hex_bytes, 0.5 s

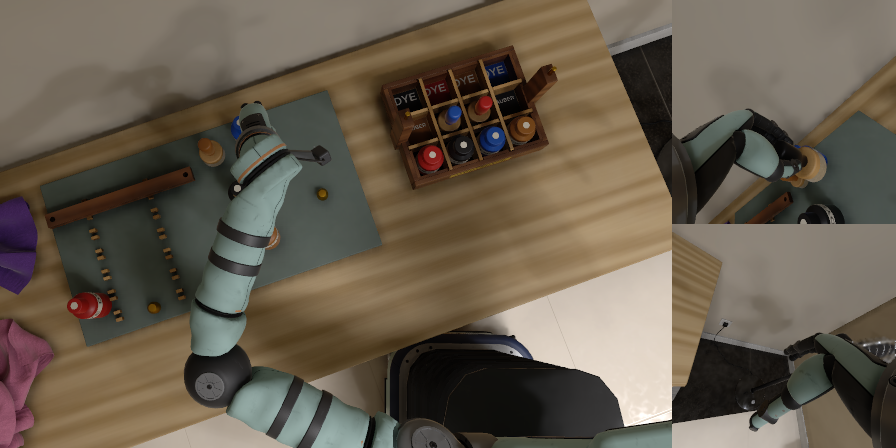R 761 926 94, 0 100 0, 31 0 95, 81, tips 13 -10 103, 18 89 104, 3 90 105. L -114 962 263, 0 100 0, 39 0 -92, 19, tips 12 -23 104, 18 -55 105, 3 -56 105. Base. Camera 1978, 0 99 12, 100 0 0

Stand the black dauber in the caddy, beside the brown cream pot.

7FB7FE800800800800000800800800800800800800800800DD472A87181381D84DF29800800800800800800800800800800800800
